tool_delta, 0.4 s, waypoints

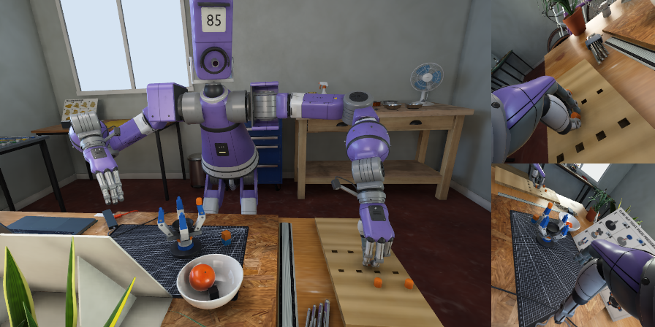R -408 308 711, -1 100 0, 63 1 -77, 96, tips 15 -12 123, 21 106 124, 4 106 125, -13 107 122. L 287 446 546, 0 100 0, 10 0 100, 7, tips 15 -35 124, 24 -57 126, 6 -57 125, -10 -40 63. Base. Camera 479, -1 32 95, 100 4 0

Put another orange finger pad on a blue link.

R500500500499500500500t500500500i500500500m500500500r500500500 L508500484501500500493t502489497i499506498m500504498r500500495 B500500500
